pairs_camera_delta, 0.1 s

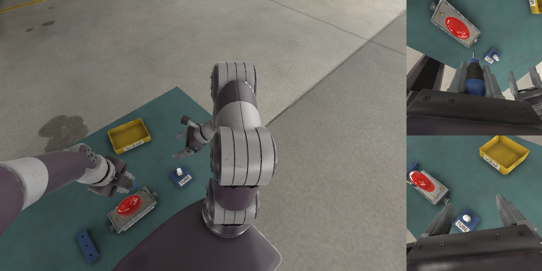R -101 44 806, -73 36 58, 5 -82 57, 85. L -238 148 618, 13 42 90, 34 -87 36, 30. Base. Camera 864, 0 -58 -82

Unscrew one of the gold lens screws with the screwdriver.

R: position x=+0 y=+0 z=+0 | L: position x=+7 y=+5 z=+13 rotation rx=-1.8 ry=+7.7 rz=+20.3 grip=-9 | base forward=+0 left=+0 turn_left=+0.0
